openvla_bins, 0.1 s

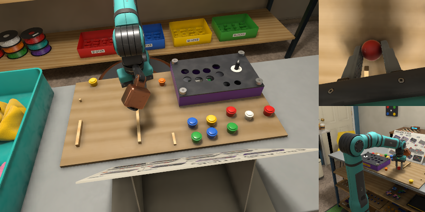R -76 -44 798, 6 66 75, 94 -30 19, 33. Camera 610, -6 -66 -75

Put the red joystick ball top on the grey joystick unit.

139 119 122 126 106 102 49
